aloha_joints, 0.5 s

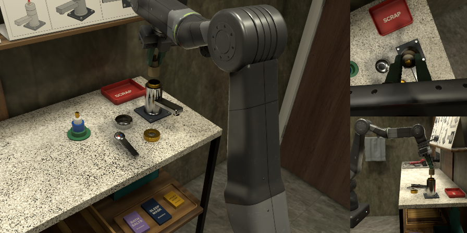R joints -5 30 58 -2 71 8, 677 -23 1010, 35 -1 -94, -4 -100 0, 22. Torso joints 281. Base. Camera -210 382 1471, 72 -40 -56, -44 -90 8
[-0.083, 0.529, 1.016, -0.041, 1.242, 0.131, 0.20, 0.281, 0.000, 0.000, 0.000]

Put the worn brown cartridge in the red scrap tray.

[-0.154, 0.655, 0.957, -0.138, 1.079, 0.301, 0.00, 0.281, 0.000, 0.000, 0.000]
